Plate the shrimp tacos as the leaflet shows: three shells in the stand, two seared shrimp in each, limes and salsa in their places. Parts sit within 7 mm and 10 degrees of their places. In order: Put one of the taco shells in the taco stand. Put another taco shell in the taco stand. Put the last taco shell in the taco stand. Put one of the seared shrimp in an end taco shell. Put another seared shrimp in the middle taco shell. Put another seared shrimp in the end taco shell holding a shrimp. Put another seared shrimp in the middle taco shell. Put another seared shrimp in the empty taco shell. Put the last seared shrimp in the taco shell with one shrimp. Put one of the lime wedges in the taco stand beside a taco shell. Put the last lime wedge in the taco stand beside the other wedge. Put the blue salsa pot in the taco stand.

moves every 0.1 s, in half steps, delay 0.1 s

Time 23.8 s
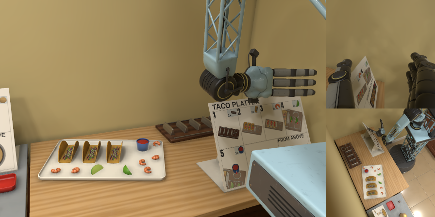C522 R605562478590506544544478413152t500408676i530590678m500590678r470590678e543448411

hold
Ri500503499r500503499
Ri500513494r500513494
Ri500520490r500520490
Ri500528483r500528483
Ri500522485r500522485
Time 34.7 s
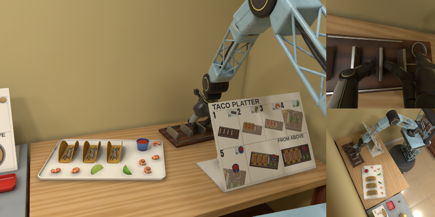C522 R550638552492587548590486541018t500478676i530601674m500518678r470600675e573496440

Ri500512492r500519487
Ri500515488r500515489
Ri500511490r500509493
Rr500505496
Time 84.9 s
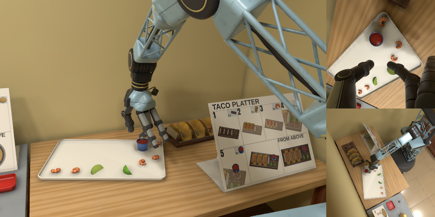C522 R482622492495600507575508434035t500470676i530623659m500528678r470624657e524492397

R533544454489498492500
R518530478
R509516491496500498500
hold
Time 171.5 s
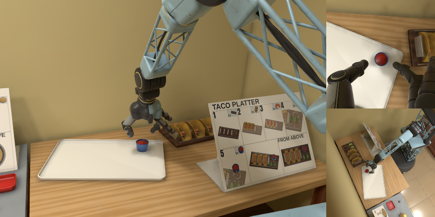C522 R486625504489590542593495535067t500453676i530624657m500544678r470618663e529487395

R505532512501502498500r500505496
R505550516r500505496
R501558516r500504496
R502550514
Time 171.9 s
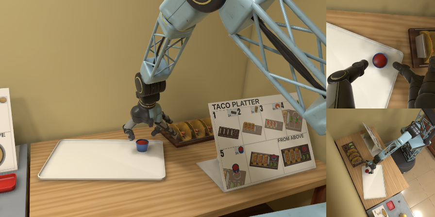C522 R486631506490590543594494535067t500453676i530625657m500544678r470622660e527490398

R499534511
R500522504
R499514502
R499508502
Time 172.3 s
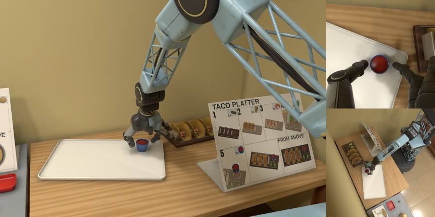C522 R486639508490590543594494534067t500453676i530625657m500544678r470624657e525495403

hold
R500500500
Rt500503500m500497500
Rt500507500m500493500
Rt500510500m500490500
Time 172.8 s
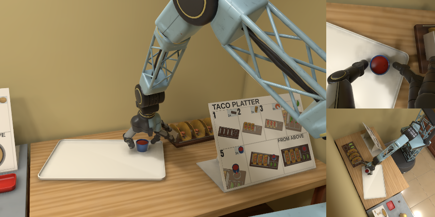C522 R486640508490590543594494534067t500454676i530625657m500544678r470624657e525496403

Rt500512500m500489500
Rt500504500m500498500
Rt500504499i500498502m500494499r500498502
Rt500506498i500493506m500488497r500494505
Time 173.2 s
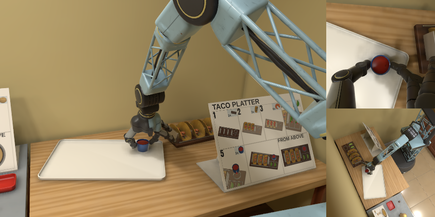C522 R486640508490590543594494534050t500462676i530625657m500536679r470624657e525496403

Rt500509497m500483495r500493506
Ri500492506m500485496r500492506
Rt500511497i500492506m500484496r500492506
Rt500511498i500492506r500492506
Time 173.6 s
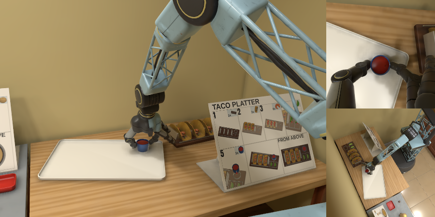C522 R486640508490590543594494534048t500463676i530618663m500534678r470618663e525496403

Ri500492505r500492505
Ri500492505r500492505
Ri500492505r500492505
Ri500492505r500492505
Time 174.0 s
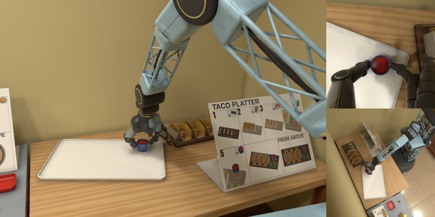C522 R486640508490590543594494534047t500463676i530607670m500534678r470607670e525496403

R500496500i500492504r500492504
R500492500r500493503
R500488500
R503480499i500496501r500496502
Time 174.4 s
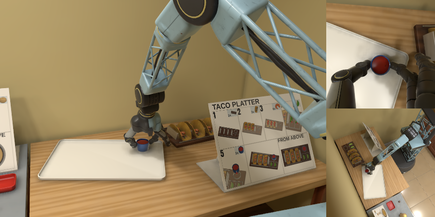C522 R486639509490590543594494534047t500463676i530598675m500534678r470597675e525496403

R504466502
R515440510500502500500
R531420523
R557422543500504500500
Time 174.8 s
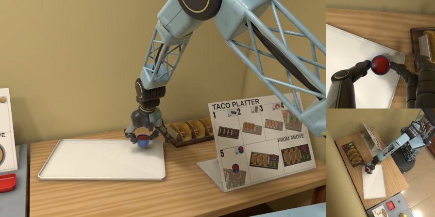C522 R487633509490590543594494534047t500463676i530594676m500534678r470594676e527492401

R577440560498506499500
R591466572498508499500
R596482575500508500500
R599492574499508502500
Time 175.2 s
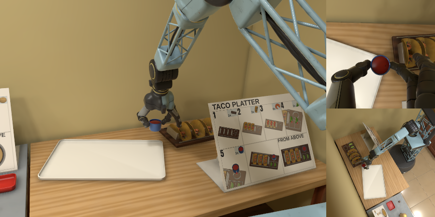C522 R501621520492590543595494531047t500463676i530594676m500534678r470594677e536486404

R598496576499506502500
R600498577500506500500
R599500574500508500500
R597498573500508500500
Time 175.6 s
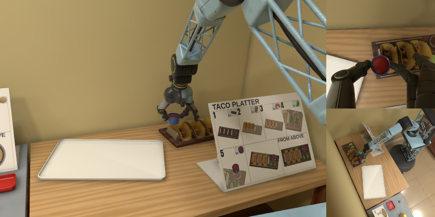C522 R521620535493590543596495526047t500463676i530594676m500534678r470594677e546487416

R599500574500508500500
R598498576502506501500
R598500576502506501500
R599500574502508501500e557524555
